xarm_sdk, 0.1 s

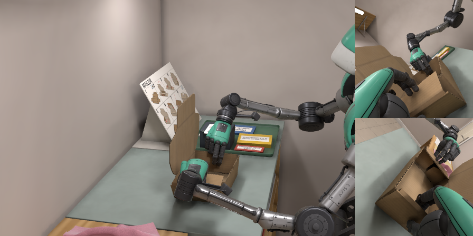R 556 -109 43, 19 7 -98, -2 100 7, 3, tips 15 41 121, 23 59 124, 7 59 123, -10 44 56, -22 42 51. L 557 149 77, 14 -62 -77, -1 78 -63, 44, tips 15 -17 124, 24 -76 126, 6 -76 125, -10 -41 67, -21 -39 60. Base. Camera 232 1517 736, 26 -91 -31, -96 -27 -1
right.set_servo_cartesian([555.8, -108.8, 43.1, 176.0, 11.0, -179.4])
right.set_gripper_position(26)
right.move_thumb(15.5, 41.3, 121.3)
right.move_index(23.0, 59.3, 123.9)
right.move_middle(6.6, 59.1, 123.2)
right.move_ring(-10.1, 44.0, 55.6)
right.move_little(-21.7, 42.0, 51.1)
left.set_servo_cartesian([557.1, 149.3, 76.8, -140.9, 5.6, -174.4])
left.set_gripper_position(388)
left.move_thumb(15.2, -17.4, 124.2)
left.move_index(23.7, -76.1, 125.7)
left.move_middle(6.0, -76.1, 125.2)
left.move_ring(-10.0, -40.7, 66.6)
left.move_little(-21.0, -39.1, 59.8)
base.move(0.0, 0.0, 0.0)

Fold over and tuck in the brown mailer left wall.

right.set_servo_cartesian([555.3, -110.1, 33.0, 176.1, 9.8, -179.5])
right.set_gripper_position(3)
right.move_thumb(19.4, 69.2, 106.3)
right.move_index(20.6, 45.0, 117.9)
right.move_middle(5.6, 47.2, 117.2)
right.move_ring(-10.3, 43.2, 56.5)
right.move_little(-21.0, 41.5, 51.8)
left.set_servo_cartesian([558.1, 127.2, 73.2, -146.1, 5.1, -175.6])
left.move_thumb(15.3, -17.6, 124.2)
left.move_index(23.6, -76.4, 125.9)
left.move_middle(6.4, -76.4, 125.1)
left.move_ring(-10.1, -40.8, 66.7)
left.move_little(-20.8, -39.2, 60.0)
